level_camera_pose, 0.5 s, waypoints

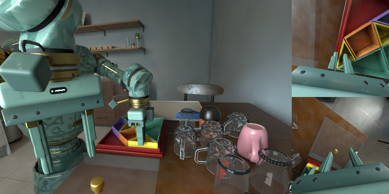R -125 137 191, 0 100 -1, -83 -1 -56, 50. L -26 258 430, 0 100 0, 21 0 98, 18. Base. Camera 310, -1 25 97, 100 5 0
R469534298500600499417499444050 L493565357500600500521500598018 B500500500

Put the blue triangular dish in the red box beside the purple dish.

L498554377501600499505500600018
